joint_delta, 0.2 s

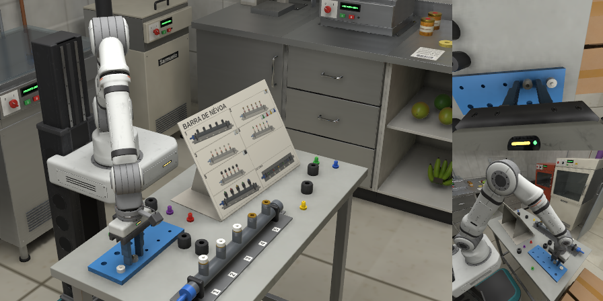R joints 45 34 108 0 39 -45, 423 -362 29, -1 0 -100, 0 -100 0, 34. Torso joints 495. Camera 1303 -1326 987, -47 75 -46, 85 53 -1

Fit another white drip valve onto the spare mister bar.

R500500500500500500493
